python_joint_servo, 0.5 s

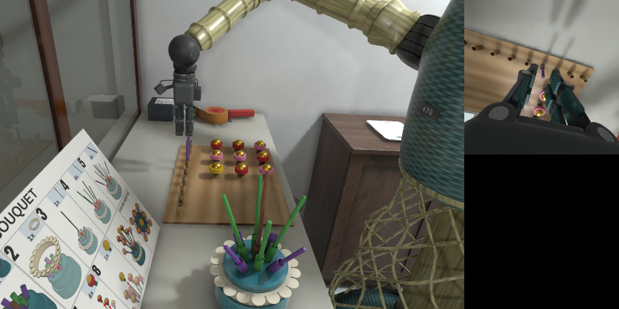R joints 119 50 43 104 -76 -64 51, 735 -333 935, 0 0 -100, -14 -99 0, 26. Torso joints 677. Base. Camera 778 611 1324, -18 -87 -45, -98 17 6
arm.servo_j([2.077, 0.865, 0.754, 1.809, -1.328, -1.110, 0.891])
arm.gripper.move(0.026)
torso.move(0.677)
base.move(0.000, 0.000, 0.000)

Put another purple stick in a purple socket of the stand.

arm.servo_j([2.058, 0.860, 0.741, 1.788, -1.340, -1.086, 0.880])
